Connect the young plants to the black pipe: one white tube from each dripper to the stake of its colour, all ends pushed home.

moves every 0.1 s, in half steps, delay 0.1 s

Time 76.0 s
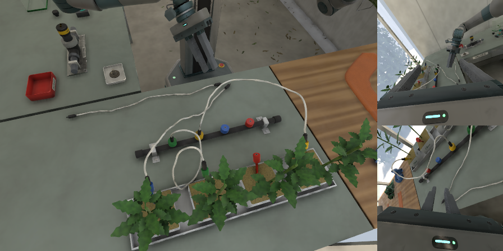C560 R516637381545576453427562529027e400594424 L577582405409519462469531590128e653634483

R556536534543510510500
R550536531544510511500
R546538526543512514500
R537536521541514515500
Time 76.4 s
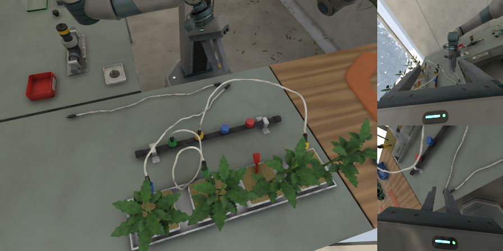C560 R526644387538589473426546549027e415596413 L577582405409519462469531590128e653634483

R531532515540514517500
R524530511538516518500
R522528510539516520500
R518528507539516520500
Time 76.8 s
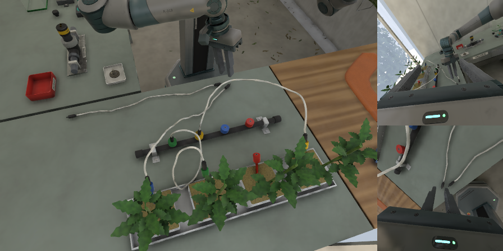C560 R532650389526596494428524565027e429598405 L577582405409519462469531590128e653634483

R516528506537514519500
R511536506526512515500
R509538505515508509500
R504528505
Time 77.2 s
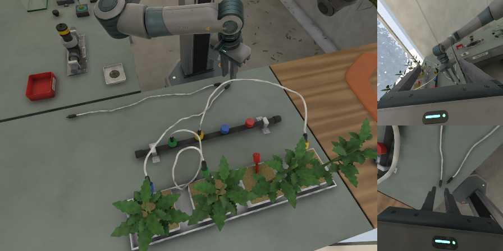C560 R535656390516598512432502574027e441600401 L577582405409519462469531590128e653634483

hold
R501502502500500500500
hold
hold
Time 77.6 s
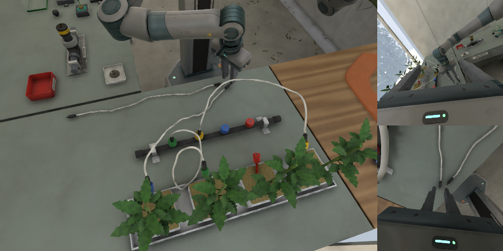C560 R535659390515598514433500574027e443602401 L577582405409519462469531590128e653634483

R497522497500492500500
R491542495500486500500
R492552497500486500500
R495542498499492498497
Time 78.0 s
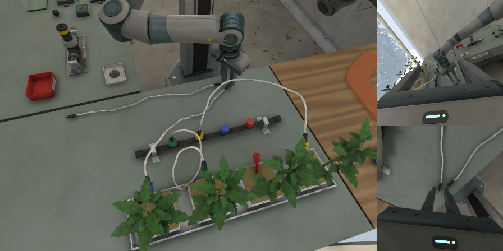C560 R535664389514598515429499571027e443603402 L577582405409519462469531590128e653634483

R498530501
R500520500
hold
hold
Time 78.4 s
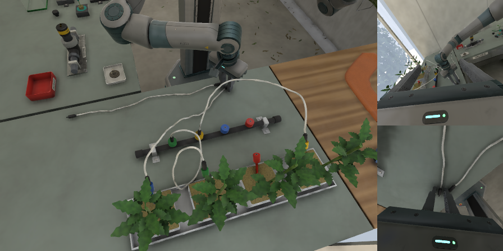C560 R534670389515598515428500569024e443607403 L577582405409519462469531590128e653634483

hold
R499500503500500500476
hold
hold
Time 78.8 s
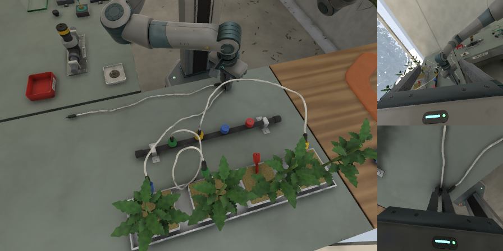C560 R534670389515598515428500569010e443607403 L577582405409519462469531590128e653634483

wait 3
R499476503496498500500
R500454500488494498500
R500442496477486497500
R500446491469482494500
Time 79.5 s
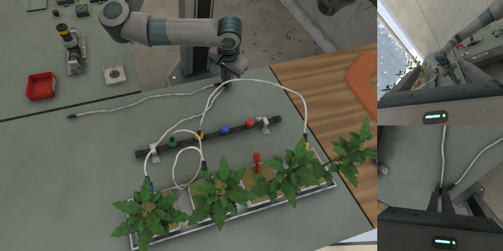C560 R534665389515598511426503567010e442605403 L577582405409519462469531590128e653634483

R499452487465478494500
R500456485462478493500
R498456481460478493500
R498454479461478495500
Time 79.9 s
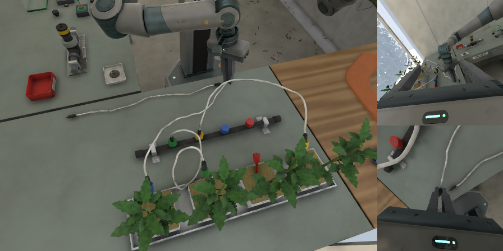C560 R534657386519598491418520554010e439601402 L577582405409519462469531590128e653634483

R497452477461480495500
R494452472459482496500
R495454467457484497500
R492454462456486499500
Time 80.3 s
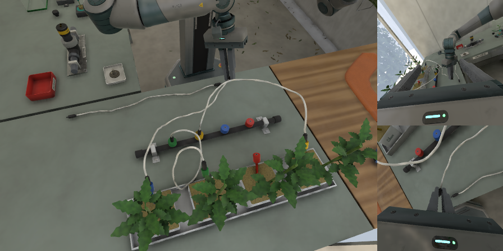C560 R534648381524592470414534537010e434597403 L577582405409519462469531590128e653634483

R491456458456486499500
R489458455456488499500
R487462449457488501500
R487464445456490504500
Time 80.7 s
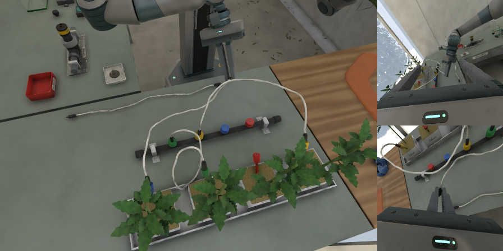C560 R532641373527581448411542519010e430595404 L577582405409519462469531590128e653634483

R487468440455492506500
R484474437456494508500e490502507
R483480435456496510500e490506507
R485484435455496513500e498512505
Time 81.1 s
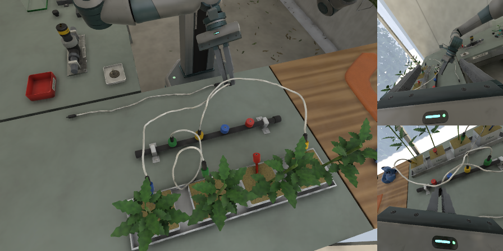C560 R529636362527565429409541503010e427595406 L577582405409519462469531590128e653634483

R487492436456496515500e500518504
R487498436457496516500e504522505
R489504439458496518500e508522503
R491510445459496522500
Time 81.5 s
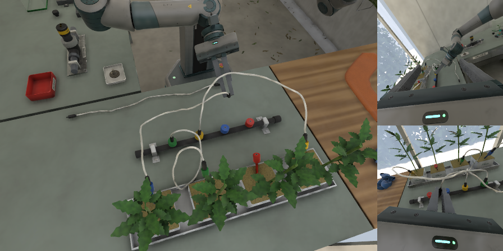C560 R527635350524547415406531490010e426598407 L577582405409519462469531590128e653634483

R495518452461496526500
R496522456464498527500
R499528461467498530500
R501534467471498528500
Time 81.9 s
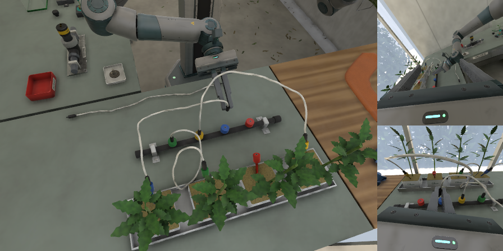C560 R526639340520529406402513483010e428602407 L577582405409519462469531590128e653634483

R501540473480500520500
R501540478
R501528487497500503500
hold
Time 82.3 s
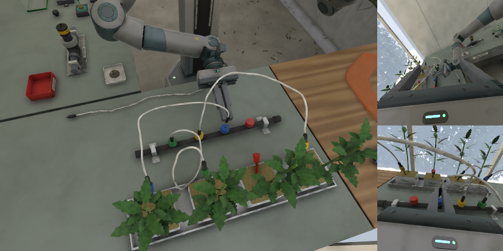C560 R526646335517521404402500482010e433607407 L577582405409519462469531590128e653634483

hold
hold
hold
hold
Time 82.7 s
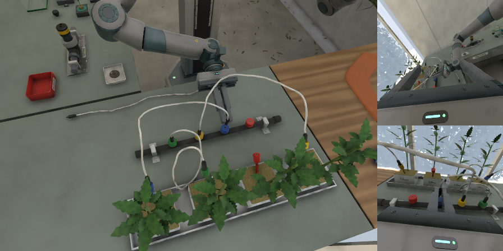C560 R526647335518521404402500482010e433608407 L577582405409519462469531590128e653634483

hold
hold
hold
hold
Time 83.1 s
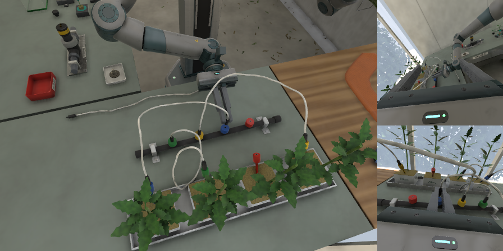C560 R526647335518521404402500482010e433608407 L577582405409519462469531590128e653634483

hold
R498500501
R499504498
R499508498
R500510500
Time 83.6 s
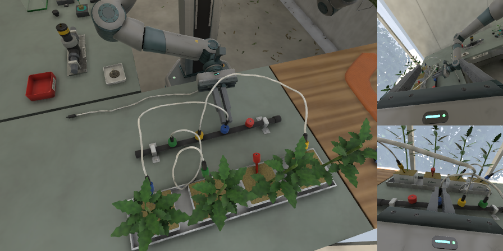C560 R526647334518521404402500482010e433608407 L577582405409519462469531590128e653634483

R500510500
R501512502
R499514503
R499518503503500501500
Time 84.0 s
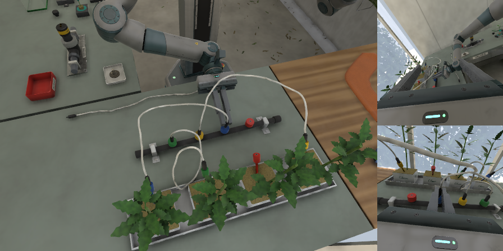C560 R526650334518521404402500482010e434609407 L577582405409519462469531590128e653634483

R497522503505500502500
R497522503
hold
hold
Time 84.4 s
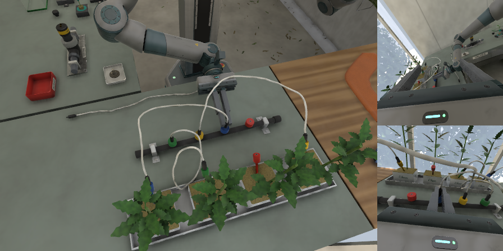C560 R526650334518520404402500482010e434610408 L577582405409519462469531590128e653634483

hold
hold
R497526503507508501500
R497534503508516503500
R495538504510526502500
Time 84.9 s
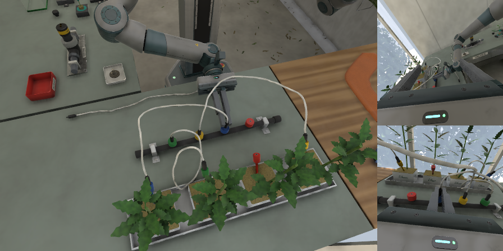C560 R526651334517520403401500483010e435611408 L577582405409519462469531590128e653634483

R495540504510532502500e570528489
R495540504512536502500
R495540504512536502500
R496536506511524500500
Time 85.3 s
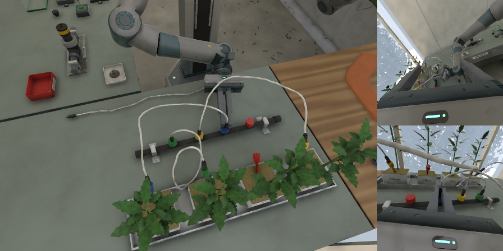C560 R526651334498519402400500502010e446615406 L577582405409519462469531590128e653634483

R498530505511512500500
hold
hold
hold
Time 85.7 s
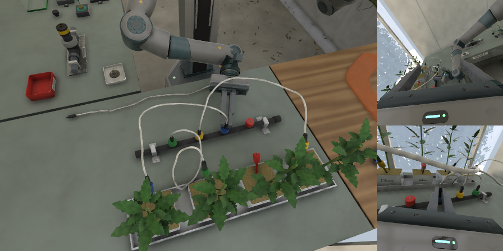C560 R526652334487519403401500513010e453617405 L577582405409519462469531590128e653634483

hold
R497522503509500500500
R499512503504500500500
R499502503502500499500
R499494503500500500500
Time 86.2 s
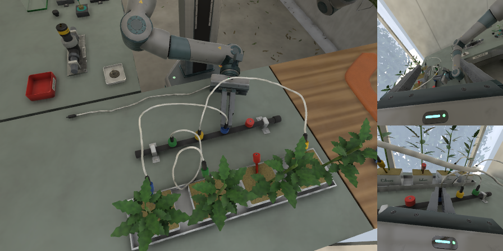C560 R526652334487519403401500513010e453617405 L577582405409519462469531590128e653634483

R501492502
hold
R501492502497500499500
hold
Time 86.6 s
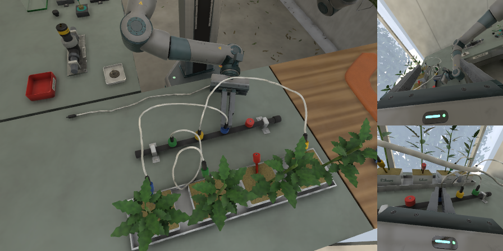C560 R526652334487520403401499513010e453617405 L577582405409519462469531590128e653634483

hold
R501496502500500500517
R500496504
R501484523
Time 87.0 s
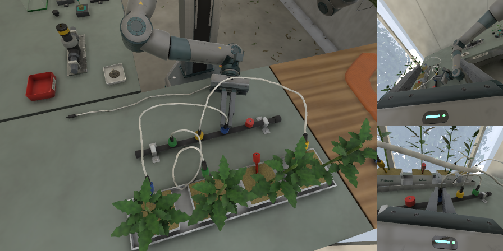C560 R526651334487519403401500514026e453617405 L577582405409519462469531590128e653634483

R502476545502498499500
R503468553509492490500
R504468550519486479500
R502472545527482471500
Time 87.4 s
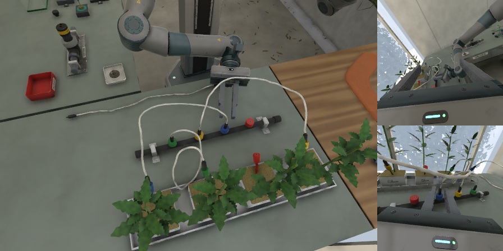C560 R527647341490523403401503511027e451616405 L577582405409519462469531590128e653634483

R502476545529482470500
R501476548530482469500
R503478551533484470500e440468508
R502476554533486470500e445468509
